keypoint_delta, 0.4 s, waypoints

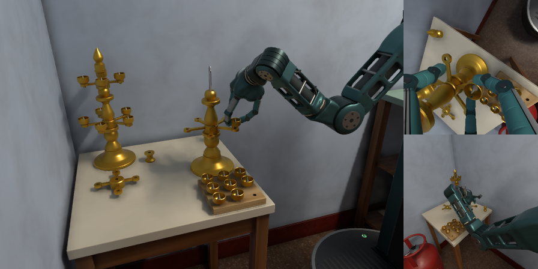R 99 348 906, -21 92 33, 26 37 -89, 55, tips 0 -56 152, 11 7 153, -34 19 153. Base. Camera 1252, -1 41 91, 100 3 0

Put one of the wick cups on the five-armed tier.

R508507528485505476494495508t500500500i496498498m505497498 B500500500
